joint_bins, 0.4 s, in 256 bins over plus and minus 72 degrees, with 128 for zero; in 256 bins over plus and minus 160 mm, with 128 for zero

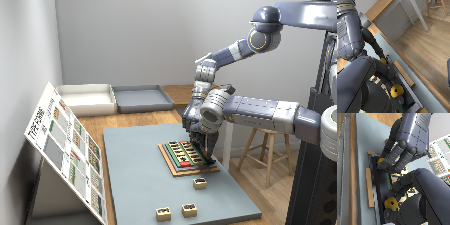R joints 55 60 -103 116 51 -52 10, 396 -50 63, 4 5 -100, 56 82 7, 18, tips 14 31 124, 24 63 125, 6 64 125, -10 42 56, -22 42 51. L joints 45 69 -97 94 103 -61 -59, 399 53 63, -2 -6 -100, 19 98 -6, 17, tips 15 -31 124, 24 -64 126, 5 -62 125, -10 -42 57, -22 -41 51. Torso joints 586. Base. Camera 756 858 518, -25 -90 -35, -97 26 3

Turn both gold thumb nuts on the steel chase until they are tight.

110 89 135 136 51 68 202 8 128 130 127 127 127 127 128 127 127 128 129 127 128 128 128 96 135 134 96 144 85 64 7 127 130 128 129 127 128 128 127 129 128 127 127 128 128 128 129 128 128 128
